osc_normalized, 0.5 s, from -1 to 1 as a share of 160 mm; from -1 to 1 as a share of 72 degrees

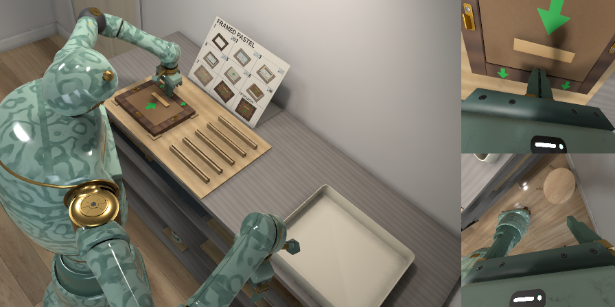R 362 -438 281, 0 1 -100, 1 -100 -1, 110. L 427 469 51, 0 0 -100, -40 91 0, 2. Base. Camera 85 -730 1162, 33 56 -76, 92 -36 13

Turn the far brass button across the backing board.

[0.000, 0.000, 0.000, 0.000, 0.000, 0.000, -1.00, 0.003, -0.005, 0.000, -0.002, 0.006, 0.000, 0.55, 0.000, 0.000, 0.000]
